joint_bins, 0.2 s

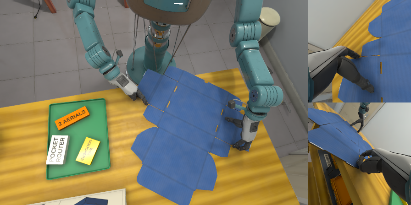R joints 32 23 -35 86 59 -48 -35, 527 -81 809, 16 22 -96, 54 79 27, 0, tips 33 78 95, 27 112 121, 6 41 64. L joints 45 16 -5 65 6 -74 18, 626 353 840, -9 -4 -99, -93 -34 10, 96, tips 15 12 123, 21 -106 124, 5 -114 124. Torso joints 318. Base. Camera 760 -40 1449, -33 8 -94, -12 99 12

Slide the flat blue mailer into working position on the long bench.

129 128 128 126 129 128 127 0 128 128 128 128 127 129 128 128 128 117 131 131 146 130 121 128 255 128 128 128 128 128 128 127 131 129 128 128 128 128
